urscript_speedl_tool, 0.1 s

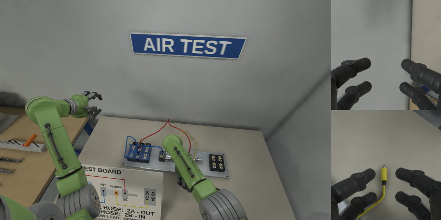R 133 782 219, 39 81 -44, -76 0 -66, 26, tips 18 -21 147, 18 21 147, -18 21 146, -18 -21 146. L -329 489 489, 16 64 75, -13 77 -63, 40, tips 18 28 146, 18 -28 146, -18 -28 147, -18 28 147. Base. Camera 868, 0 73 68, 100 0 0

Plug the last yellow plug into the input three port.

speedl(in_tool([0.004, -0.002, 0.035, -0.02, 0.16, -0.01]), a=5) # right
rq_move(202) # right
set_thumb([0.000, 0.000, 0.000]) # right
set_index([0.000, 0.000, 0.000]) # right
set_middle([0.000, 0.000, 0.000]) # right
set_ring([0.000, 0.000, 0.000]) # right
speedl(in_tool([0.000, 0.000, 0.000, 0.00, 0.00, 0.00]), a=5) # left
rq_move(176) # left
set_thumb([0.000, 0.000, 0.000]) # left
set_index([0.000, 0.000, 0.000]) # left
set_middle([0.000, 0.000, 0.000]) # left
set_ring([0.000, 0.000, 0.000]) # left
set_base([0.000, 0.000, 0.00])
